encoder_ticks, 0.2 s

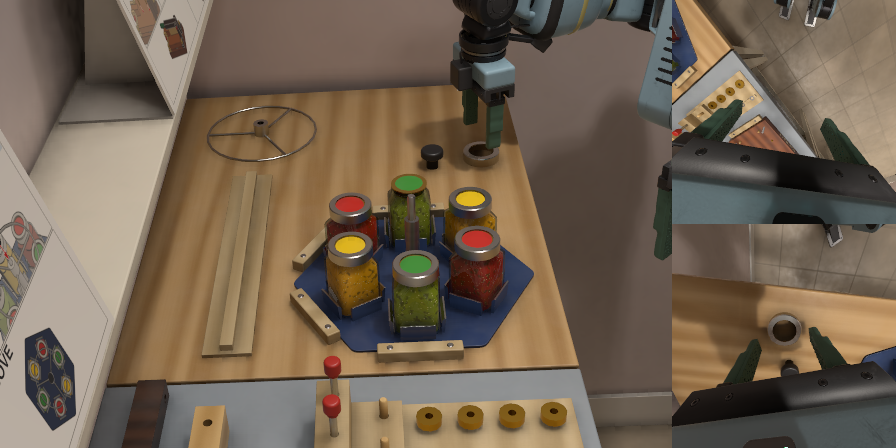R joints -46 38 88 128 84 -103 8, 114 -587 52, 0 -1 -100, 39 92 -1, 67. L joints 144 7 -85 88 -65 98 -97, 430 -32 253, 0 0 -100, 0 100 0, 110. Torso joints 388. Base. Camera 1119 285 805, -52 -64 -57, -74 66 -6
1519,2481,3047,3499,3009,876,2143,67,3682,2133,1077,3048,1307,3165,949,110,388,0,0,2048

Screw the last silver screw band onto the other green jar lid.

1518,2477,3041,3500,3002,881,2136,67,3682,2133,1077,3049,1307,3165,950,110,388,0,0,2048
